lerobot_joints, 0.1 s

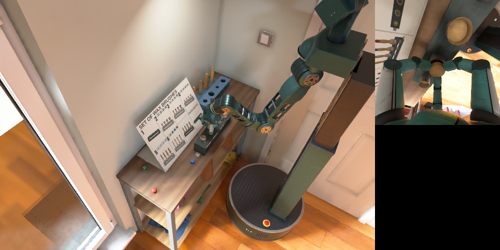R joints -39 13 123 -25 -102 -153, 400 198 104, 0 0 -100, -100 2 0, 26, tips 0 -22 135, 18 11 135, -18 10 135. Torso joints 690. Base. Camera 18 1042 1233, 34 -54 -77, -84 -54 1
{"j1.pos": -38.6, "j2.pos": 13.4, "j3.pos": 122.8, "j4.pos": -24.9, "j5.pos": -102.2, "j6.pos": -152.8, "grip.pos": 18, "thumb_x.pos": 0.0, "thumb_y.pos": -22.3, "thumb_z.pos": 135.4, "index_x.pos": 18.2, "index_y.pos": 10.5, "index_z.pos": 135.2, "middle_x.pos": -17.8, "middle_y.pos": 10.3, "middle_z.pos": 135.2, "t1.pos": 690.4, "forward.pos": 0.0, "left.pos": 0.0, "turn_left.pos": 0.0}

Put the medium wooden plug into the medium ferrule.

{"j1.pos": -38.6, "j2.pos": 12.6, "j3.pos": 122.0, "j4.pos": -24.7, "j5.pos": -100.7, "j6.pos": -152.1, "grip.pos": 8, "thumb_x.pos": 0.0, "thumb_y.pos": -15.5, "thumb_z.pos": 131.4, "index_x.pos": 8.2, "index_y.pos": 2.5, "index_z.pos": 127.2, "middle_x.pos": -7.9, "middle_y.pos": 3.3, "middle_z.pos": 128.9, "t1.pos": 690.4, "forward.pos": 0.0, "left.pos": 0.0, "turn_left.pos": 0.0}
